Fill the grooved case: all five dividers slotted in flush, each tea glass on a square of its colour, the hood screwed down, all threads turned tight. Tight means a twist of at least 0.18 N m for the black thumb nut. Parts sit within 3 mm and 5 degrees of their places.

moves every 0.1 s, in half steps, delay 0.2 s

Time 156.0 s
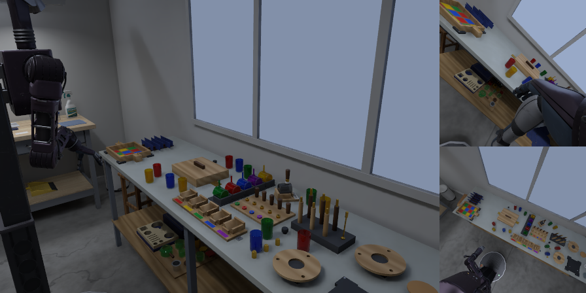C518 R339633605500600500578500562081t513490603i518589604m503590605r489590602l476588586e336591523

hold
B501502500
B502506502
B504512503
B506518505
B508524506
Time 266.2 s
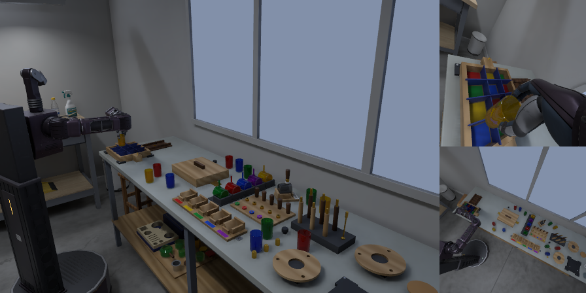C518 R329639759500600500519501598040t513513604i520567605m506565605r492536547l482535543e360597678

hold
Re497452506
Re502454502
hold
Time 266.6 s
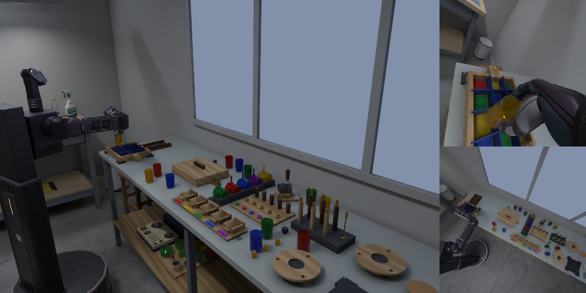C518 R325639762499600500514500599040t513513604i520567605m506565605r492536547l482535543e358597680

hold
hold
R498500500
Rt500515497i500492499
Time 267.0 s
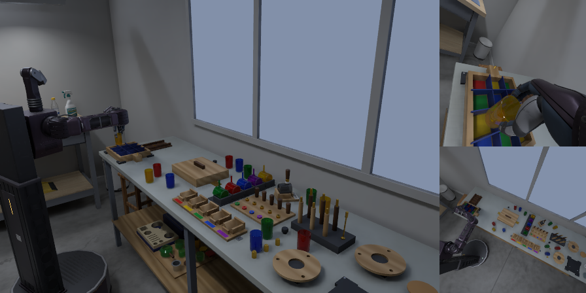C518 R326639762499600500514500599040t513513604i520567605m506565605r492536547l482535543e358591681

hold
hold
hold
hold
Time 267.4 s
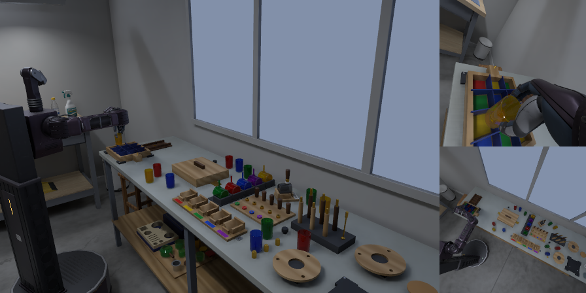C518 R326639762499600500514500599040t512513604i521566605m506565605r492536547l482535543e358591681

R498498498
hold
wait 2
R498512498
R498526496
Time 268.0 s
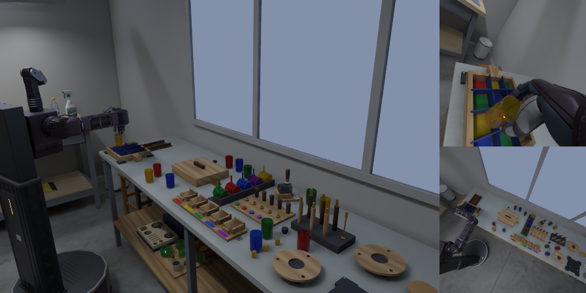C518 R326639762499600500514500599040t512513604i521566605m506565605r492536547l482535543e358591680

R500544496
R500554498
R498562500
R496560500
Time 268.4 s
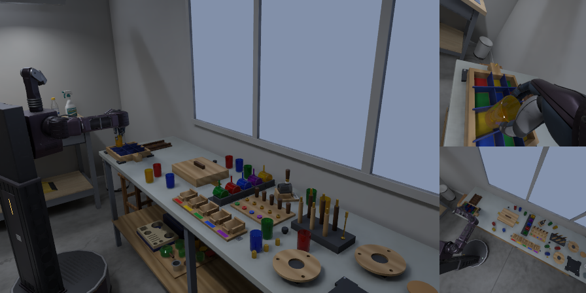C518 R326646761499600500515500599040t512513604i521566605m506565605r492536547l482535543e358596680

R496554500t501511499i499494500m499495500
R498542498t502511499e496518504
R496530498m499495499
R498518500
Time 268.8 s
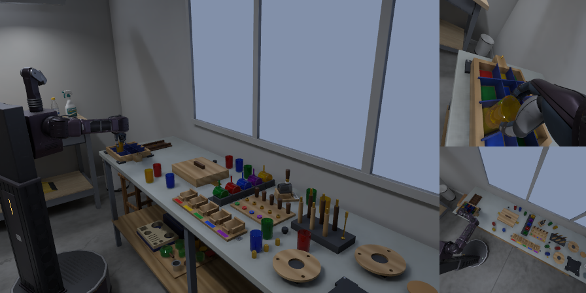C518 R326658761499600500514500599041t512513604i520567605m505566606r492536547l482535543e357603680

hold
hold
hold
R498502500t500506500i500497500m500498500
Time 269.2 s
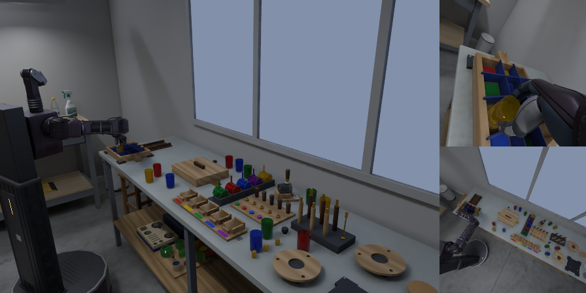C518 R326661761499600500514500599041t513512605i520567606m505565605r492536547l482535543e357604681

Rt499500500i500500501m500500501
R498502500t500498500i500502500m500502500
Rt500496500i500504500m500504500
Rt500492500i500509499m500509499r500500501l500500501
Ri500507500r500497503l500498504
Rt500496500i500504500r500498505l500499503
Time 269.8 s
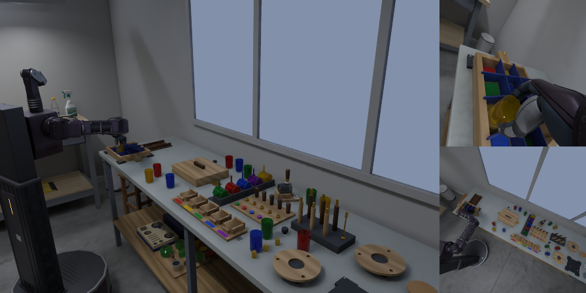C518 R326662761499600500514500599047t513509605i520570606m505568606r492536547l482535543e357604681

Rr500499503l501498503
Ri500499499r500500502l501499504
Rr500500502
hold
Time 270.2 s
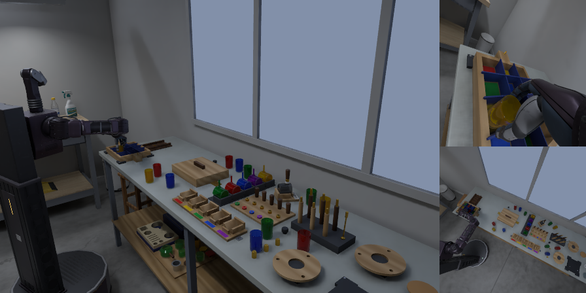C518 R326662761499600500514500599059t513504605i520575606m505575605r492534551l482533546e357604681

R496492500r500500502
R496476500r500500502l500500501
R505460493
R517450478500496500500r500500502
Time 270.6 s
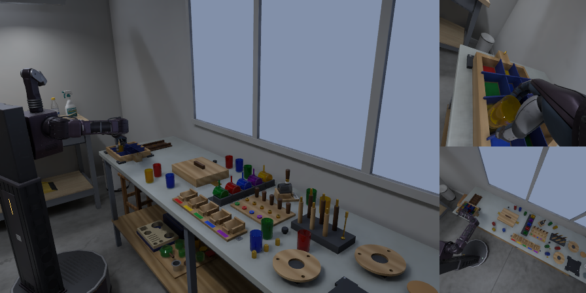C518 R326661761499600500514500599058t513504605i520574605m505575605r492534554l482532549e357603681

R537458456498492500500
R556474436500488500500
R569490423500486500500e558482416
R574494418500486500500e555484406
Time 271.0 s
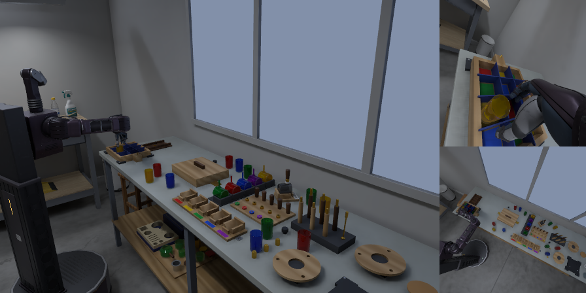C518 R331652755499600500511500599058t513504605i520574605m505575605r492533556l482532550e365598672

R572494420498486500500
R570496419498486500500
R572496420498486498500
R572494420500486498500
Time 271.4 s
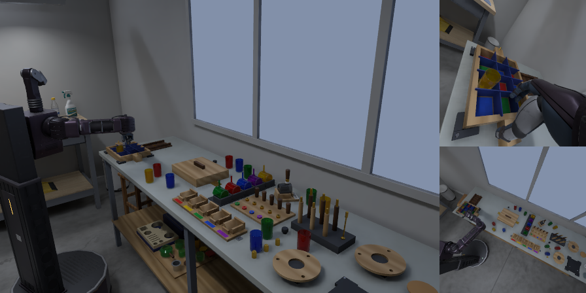C518 R347651739500600500501500600058t513504605i520574605m505575605r492533556l482532550e375596652

R572494420500486500500
R572496420500486500500
R572496420498484500500
R572496420498484500500
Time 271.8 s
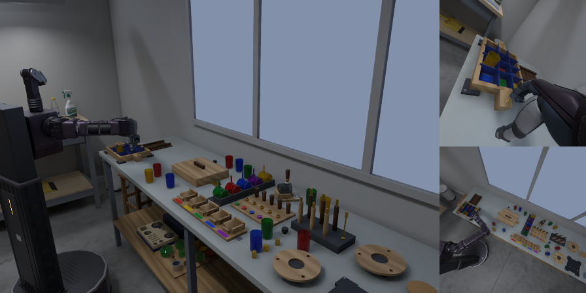C518 R362650722500600501491499600058t513504605i520574605m505575605r492533556l482532550e379595632

R572496420500486500500
R572496420500486500500
R574494420498484498500
R572494420498484498500
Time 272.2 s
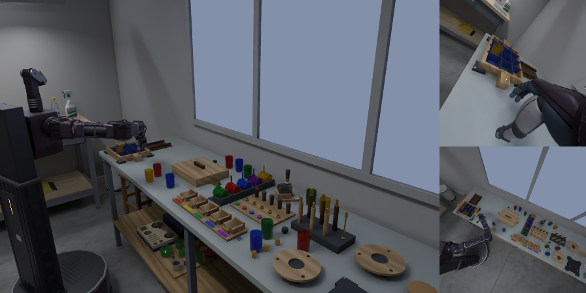C518 R377650706500600501481499598058t513504605i520574605m505575605r492533556l482532550e378595616

R572496420500484500500
R572496420500486500500
R567504425500486498500
R558518436498488498500
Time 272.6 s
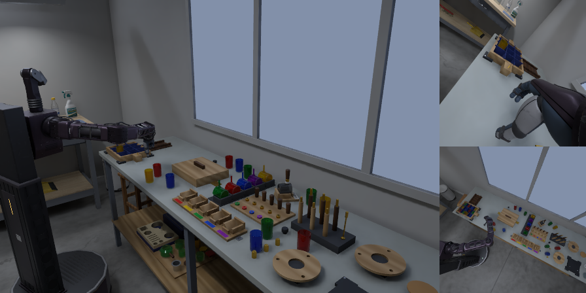C518 R392649689500600501470499596058t513504605i520574605m505575605r492533556l482532550e376595606

R539530458498492498500
R518534480498496500500e503504506
R505528493e503502508
R500512500e502500504
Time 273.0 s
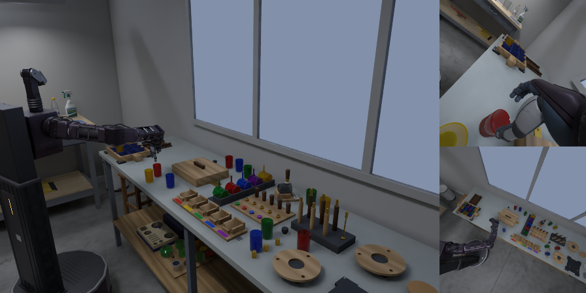C518 R403653677500600500464500593058t513504605i520574605m505575605r492533556l482532550e375596605

hold
hold
hold
hold
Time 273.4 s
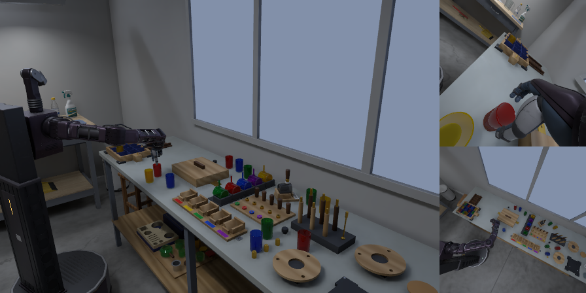C518 R403656677500600500464500593058t513504605i520574605m505575605r492533556l482532550e375596605

hold
hold
hold
R498498502
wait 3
R502506502t500498499i500502500m501502500
R506516505t500498499
R506524505t500498500
R504528504502498500500
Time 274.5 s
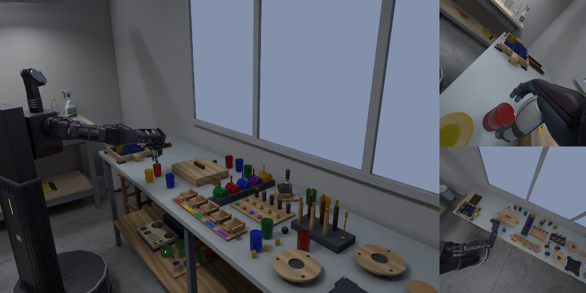C518 R404656677500600500464500593060t513503604i520575605m505576605r492533556l482532550e376597606

R500526502
R498520500
hold
R498502500
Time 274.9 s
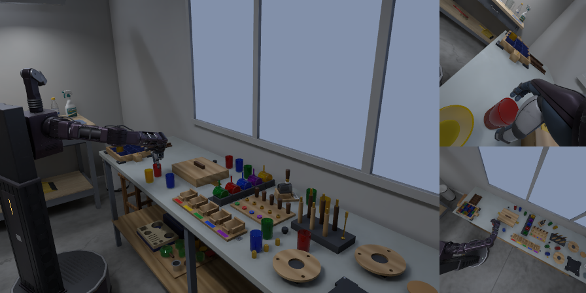C518 R405662678500600501463499593062t513501605i520576605m506577605r492533556l482532550e376598608

hold
R498500502
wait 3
R498500500t500505500i500493500m500495500
hold
Ri500494500m500495500
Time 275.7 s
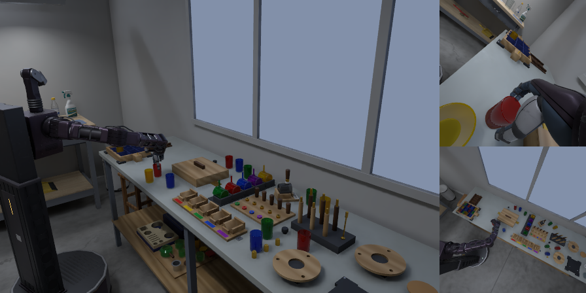C518 R405663678500600501463499593062t513502605i520576605m506577605r492533556l482532550e376599609

Rt500504500i500494500m500495500
Rt500504500i500495500m500495500
Rt500504500i500495500m500495500
Rt499504500i500495500m500495500
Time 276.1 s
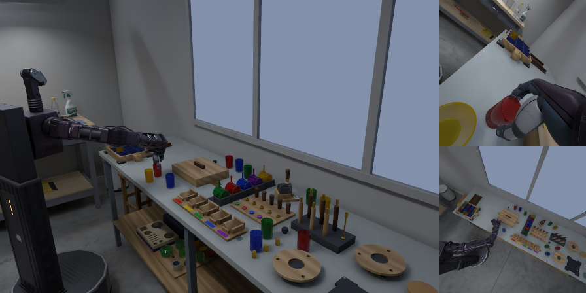C518 R405663678500600501463499593049t513507605i520568605m506570605r492533556l482532550e376599609

Rt500504500i500498500m500495500
Rt500499500i499501500m500495500
Rm500498500
Rt500506500i499497500r500500499
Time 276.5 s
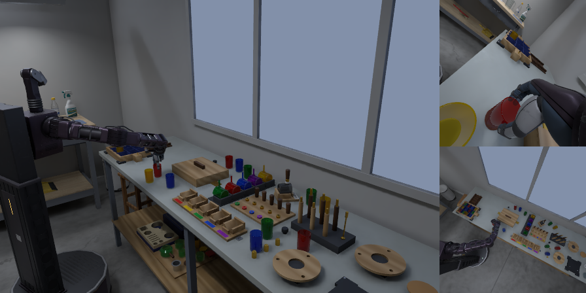C518 R405663678500600501463499593043t513509605i521565605m506564605r492533556l482532550e376599609

Rt500514499i500494500m500497499r500500498l500500498
Rt501518498i500492499m499494498r500500497l501500498
hold
Rt501516497i499490498m500492498r500500498l501500498
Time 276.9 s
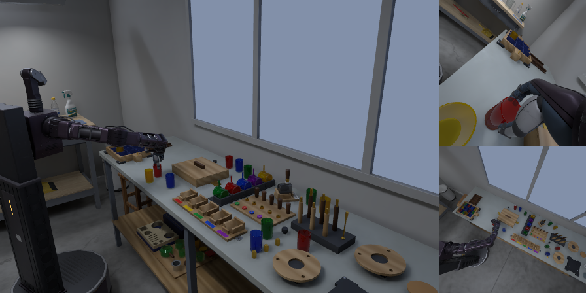C518 R405663678500600501463499593040t512511605i520564605m505564605r492533554l482532549e376599609

Rr500500498
Rr500500498l500500498
R496490502r500500498l500500498
R494476503
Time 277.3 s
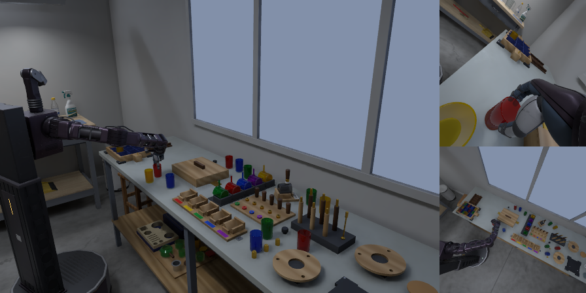C518 R405663678500600501463499593040t512511604i520564605m506563605r492533552l483533547e376599609

R480464520500504500500i499491499r500500498l500500498
R459462546500508500500
R438468567500510500500
R429472576500510500500r500501499l500501499
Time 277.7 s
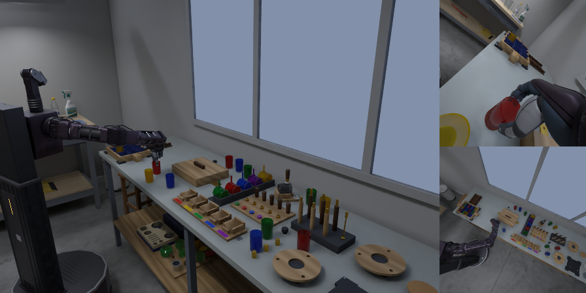C518 R401658682500600501465499594040t512511604i520564605m506563605r492533549l482533544e376597608

R424474580500510500500e509484531
R424476580500510500500e509486543
R424474582500512500500e509486547
R424476580500512500500t502516498r499501499l500501499
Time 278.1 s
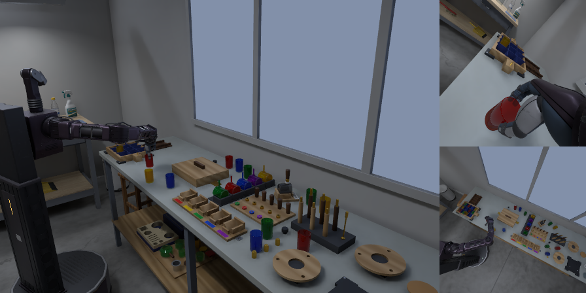C518 R386652698500600500472500596040t512511604i520564605m506563605r492534548l482534544e377595614

R424474580500512500500
R424476580500512500500
R424476582502512500500
R424476582502512500500
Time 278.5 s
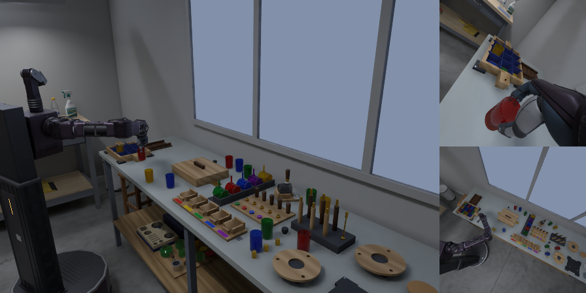C518 R371648715501600500480501598040t513511604i520564605m506563605r491535548l482534543e379592627

R424474580500512502500r500501499l500501500e490482583
R424474580500512500500e484476587
R424476580500512500500
R424476580500512500500
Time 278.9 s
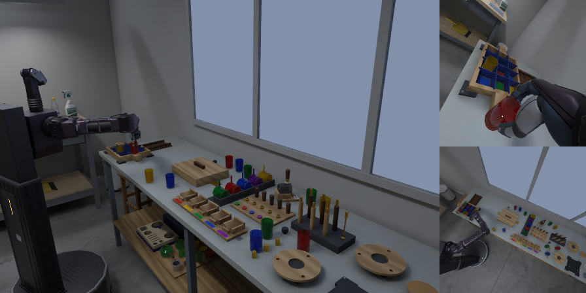C518 R356643732500600500488500599040t513511604i520564605m506563605r491536547l482535543e377589645

R424474580502510500500
R425476578502510500500
R425476578500512500500e450484589
R424474580500512500500e442478586
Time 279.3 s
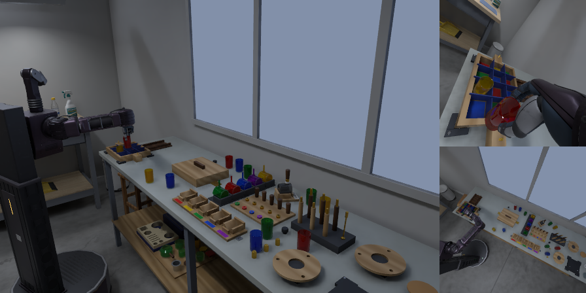C518 R341638748500600500496500600040t513511604i520564605m506563605r491536547l482535543e370587664

R424474580500512498500
R425476578502510498500
R424476580502510500500
R424476580500512500500
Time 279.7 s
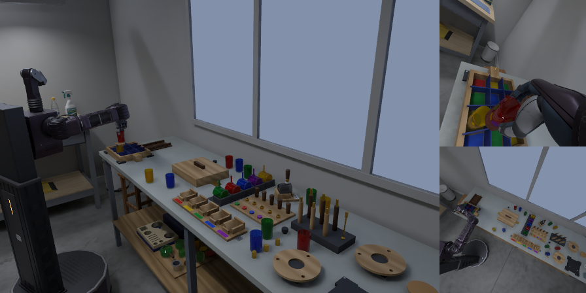C518 R326633765500600499504501600040t513511604i520564605m506563605r491536547l482535543e356583682

R427480578500512500500
R429490574502510498500
R441510560502508498500
R459534542
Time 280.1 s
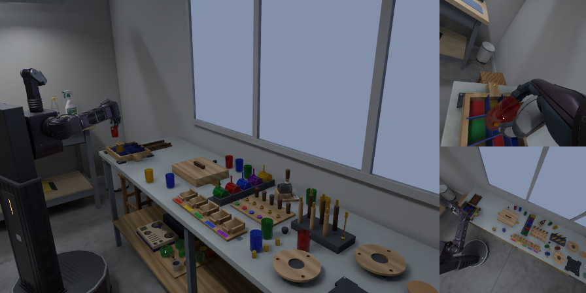C518 R312630781500600499512501599040t513511604i520564605m506563605r491536547l482535543e337584696

R479546522502504500500
R493542509
R498528502
R498514498
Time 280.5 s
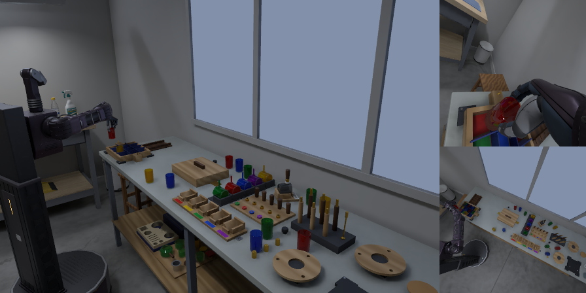C518 R306638787500600500515500599040t513511604i520564605m506563605r491536547l482535543e327590701

hold
hold
R500498500
hold
hold
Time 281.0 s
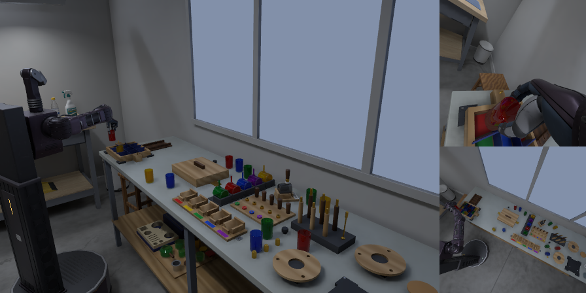C518 R306640787500600500515500599040t513511604i520564605m506563605r491536547l482535543e327591701

R498498498
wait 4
R498498498
R498498496
hold
hold
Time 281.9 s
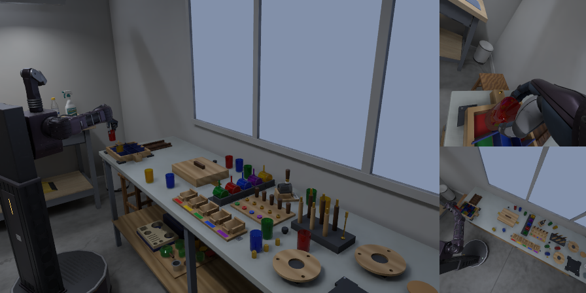C518 R306640787500600500515500599040t513511604i520564605m506563605r491536547l482535543e328591701

hold
R502510502
R504522504502500502500
R502540502t500517498e500542498
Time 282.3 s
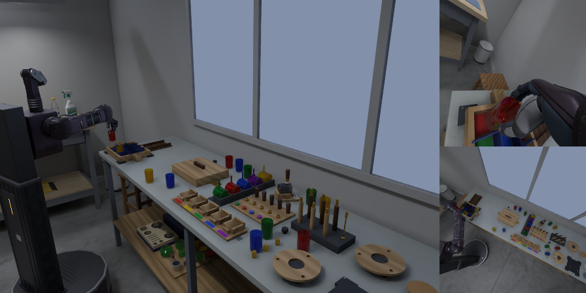C518 R306640787500600500515500599040t513511604i520564605m506563605r491536547l482535543e327591701

R500556500502500502500
R500564498
R498562498
R496554498
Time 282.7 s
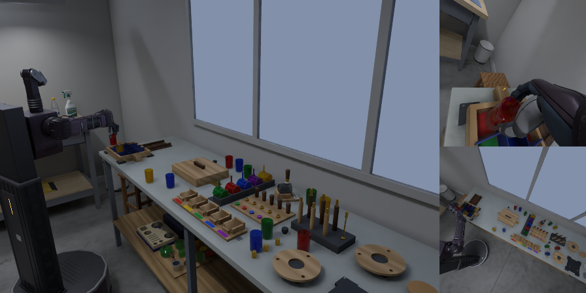C518 R307651788498600501515499599040t512511605i520564605m506563605r491536547l482535543e327600701

R498542500
R498528500
R498518498
R498508498
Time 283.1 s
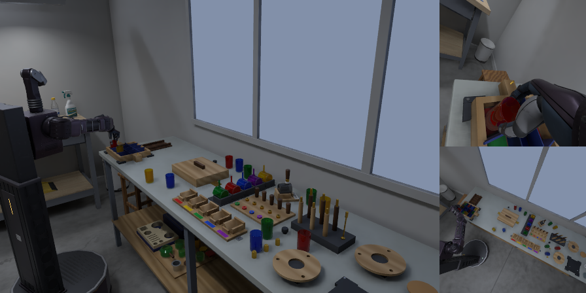C518 R307660788498600501515499599040t512511605i520564605m506563605r491536547l482535543e325605701

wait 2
Rt501508499i499495499m500497499
R498502500t500501500i500500501m500499500
Rt500498500i500502500m500502500
Rt500496500i500504500m500504500
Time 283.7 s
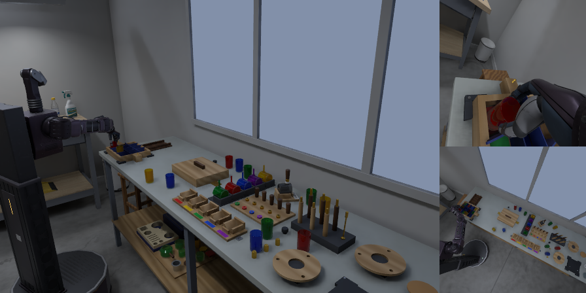C518 R307661788498600501515499599041t512510605i520564605m506563605r491536547l482535543e324606701

Rt500492500i500511499m500511500r500500501l500500501
Rt501493500m500510500r500497503l501498503
Rt501497500i500506500r500498505l501498505
Rt501501500r500499503l500499503
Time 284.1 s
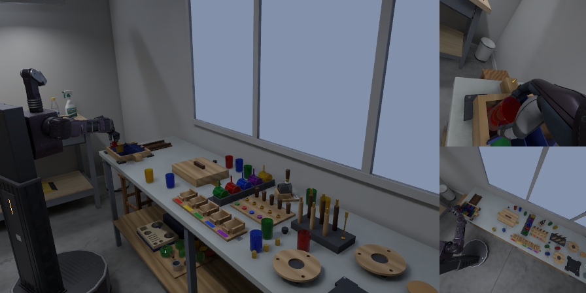C518 R307662788498600501515499599054t512504605i520571606m506571605r491536547l481535543e324606701

R500498498r500500502l500499504
Rt500501500r500500502l500499503
hold
R498490498r500500502
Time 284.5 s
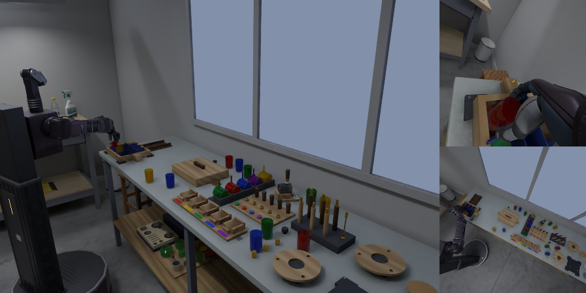C518 R307662788498600501515499599059t513504605i520575606m506575605r492534552l482533549e324606701

R498474498r500500502
R507460491
R523450474500498500500
R545460455500496500500r500500501
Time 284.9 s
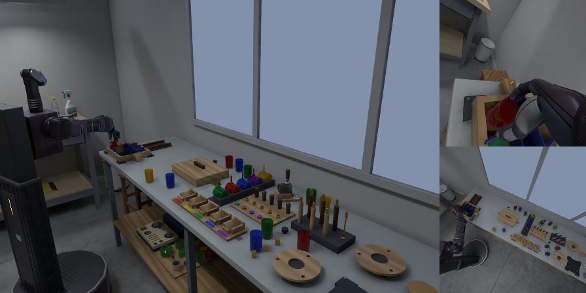C518 R307657787498600501515499599059t513504605i520575606m506575605r492533554l482533550e327604700

R566476435500496500500e602478449
R577494422498496500500e604486437
R582498417498494500500e601488427
R582500417498494500500e592496420
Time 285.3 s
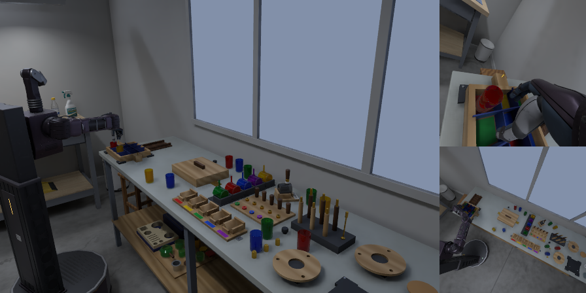C518 R319652776499600501512499599059t513504605i520575606m506575605r492533555l482533550e346600691

R582500417500494500500e584494415
R580500418498494500500
R580498418498494500500
R582498419498494500500
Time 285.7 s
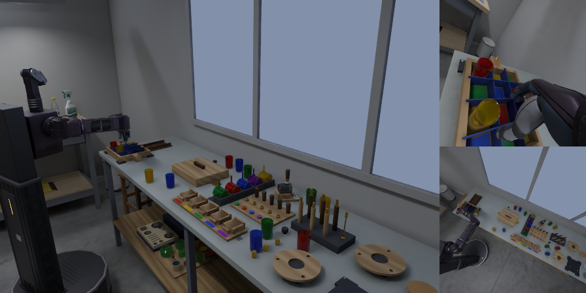C518 R334652761499600502509499600059t513504605i520575606m506575605r492533555l482533550e360599678

R580498418
R580498420500494500500e540492410
R578498420500494500500e534486409
R580500420498494500500
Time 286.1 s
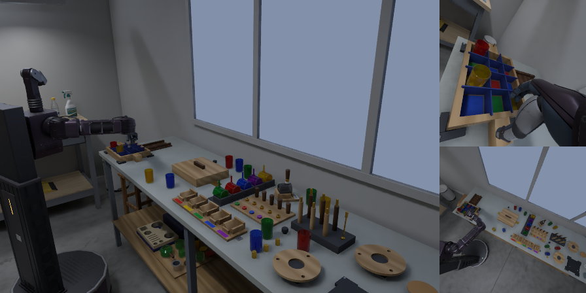C518 R353651742499600501505499600059t513504605i520575606m506575605r492533555l482533550e373597655

R580498420498494500500
R580496420
R580498420498496500500
R580498420498494498500
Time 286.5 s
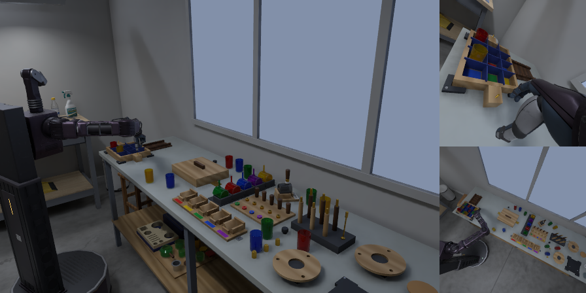C518 R370651726499600501501499600059t513504605i520575606m506575605r492533555l482533550e378596637

R580498420500494498500
R578498420500494500500
R580498420500494500500e495494439
R579498422498494498500
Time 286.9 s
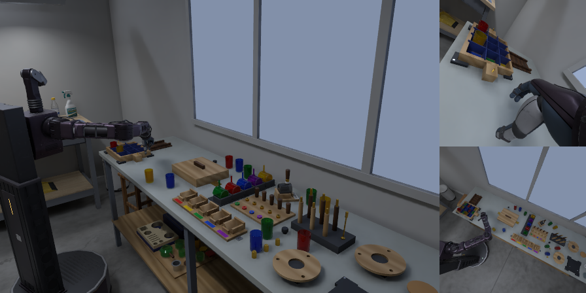C518 R387651709499600501497499600059t513504605i520575606m506575605r492533555l482533550e378596621

R581498421498494498500
R580498420
R580498420500494500500
R577498422500494498500
